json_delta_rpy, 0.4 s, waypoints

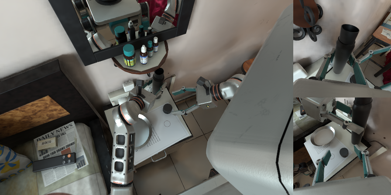R 575 -55 102, 35 66 -67, 89 -46 0, 90. L 688 -14 132, 52 -74 -43, -82 -57 0, 50. Camera 334 188 816, 40 -16 -90, -38 -92 0

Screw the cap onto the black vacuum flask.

{"right": {"position": {"x": 0.6, "y": 5.5, "z": -7.8}, "rotation": {"roll": -9.3, "pitch": 3.8, "yaw": 2.3}, "grip": 0.59}, "left": {"position": {"x": -74.7, "y": 41.2, "z": 31.0}, "rotation": {"roll": -0.3, "pitch": -0.4, "yaw": -5.8}, "grip": 0.28}}
